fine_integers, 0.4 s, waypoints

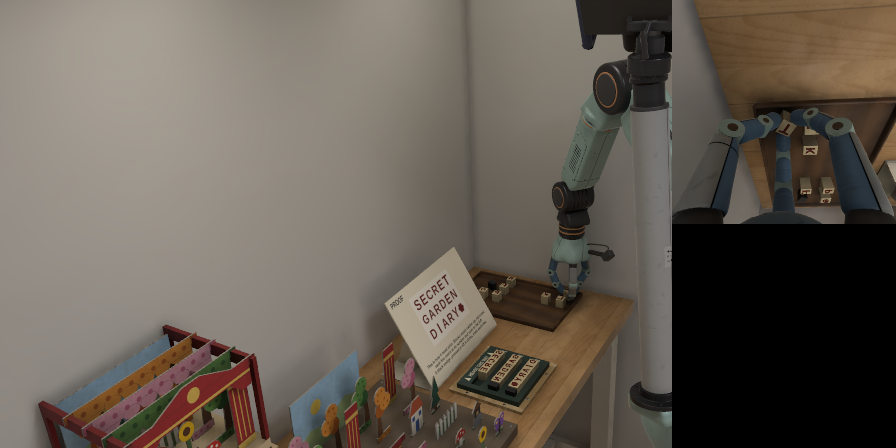R 450 -66 33, 1 0 -100, 5 100 0, 16, tips 0 -13 146, 16 8 146, -16 8 147. Base. Camera -822 1017 943, 86 -33 -39, -40 -91 -10
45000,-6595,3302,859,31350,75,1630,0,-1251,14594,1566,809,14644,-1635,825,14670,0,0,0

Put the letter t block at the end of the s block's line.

45950,-6924,5498,860,31365,77,157,0,-1000,14481,894,554,14384,-951,558,14412,-5,3,0
